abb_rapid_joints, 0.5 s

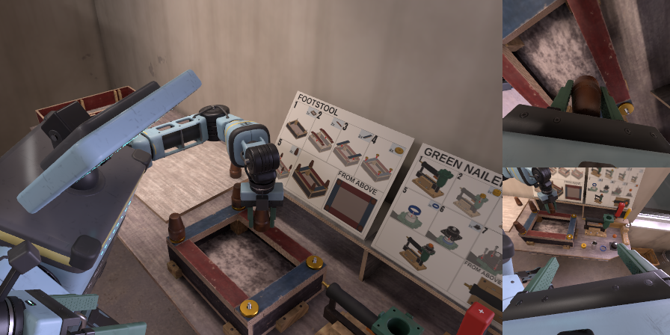R joints 59 77 39 134 -55 91 -2, 293 -303 464, 59 59 -56, 80 -53 28, 110. L joints 115 51 -82 114 -88 97 159, 459 233 181, 0 0 -100, 100 9 0, 47. Torso joints 403. Base. Camera 513 -632 923, -8 84 -54, 100 9 -1
T_ROB_R: MoveAbsJ [59.5,77.3,38.6,134.4,-55.2,90.7,-2.3], vmax, fine, tool0;
T_ROB_R: g_MoveTo 110.0;
T_ROB_L: MoveAbsJ [115.3,50.9,-81.8,114.4,-88.1,97.0,158.5], vmax, fine, tool0;
T_ROB_L: g_MoveTo 47.1;
Set_torso [402.8];
Set_base [0.0,0.0,0.0];

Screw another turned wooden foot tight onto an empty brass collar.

T_ROB_R: MoveAbsJ [59.5,77.2,38.6,134.4,-55.2,90.7,-2.3], vmax, fine, tool0;
T_ROB_L: MoveAbsJ [117.1,31.4,-84.2,86.0,-90.8,95.9,160.0], vmax, fine, tool0;
T_ROB_L: g_MoveTo 36.6;
